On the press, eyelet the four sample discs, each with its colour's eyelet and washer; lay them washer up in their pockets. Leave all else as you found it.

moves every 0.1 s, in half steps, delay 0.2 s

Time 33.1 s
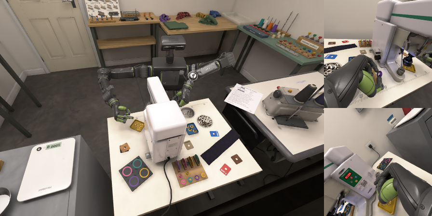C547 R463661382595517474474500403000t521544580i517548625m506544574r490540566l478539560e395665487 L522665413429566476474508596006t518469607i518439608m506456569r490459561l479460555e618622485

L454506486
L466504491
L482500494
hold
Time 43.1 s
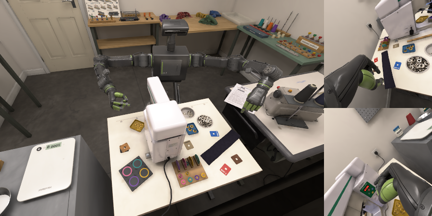C547 R462635382595517473473499404000t521544580i517548625m506544574r490540566l478539560e394639489 L617640383489599492562513577006t515468625i515438625m506456574r490460566l478461559e629622472

B527511438
B530512433
B532513427
B532512427
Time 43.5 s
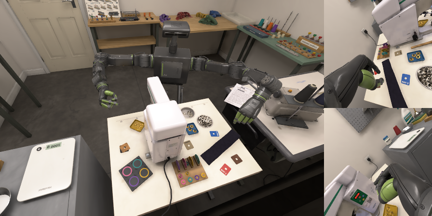C547 R445635383590517459459500409000t521544580i517548625m506544574r490540566l478539560e393639499 L599641361488599494573513568006t515469625i515438625m506456574r490460566l478461559e623622448

B531512428
B529511433
B526510440
B522509451
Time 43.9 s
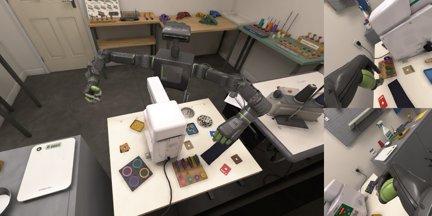C547 R420635390579517441440500420000t521544580i517548625m506544574r490540566l478539560e395639514 L566641335487599497586513550006t515468625i515438625m506456574r490460566l478461559e608622414

B516507463
B510504476
hold
hold
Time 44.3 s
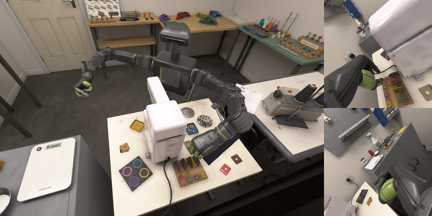C547 R404635398569517429428500430000t521544580i517548625m506544574r490540566l478539560e398639524 L539641321487599500592512536006t515468625i515438625m506456574r490460566l478461559e593621393

hold
hold
hold
hold
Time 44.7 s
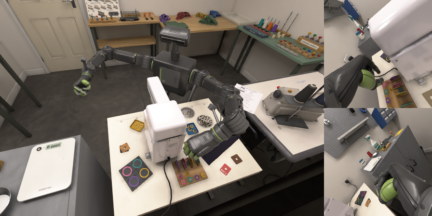C547 R402635399567517428427499431000t521544580i517548625m506544574r490540566l478539560e399639525 L536640320487599499593513535006t515468625i515438625m506456574r490460566l478461559e592621391

hold
hold
L495514503501502497500
L485534502500502493500
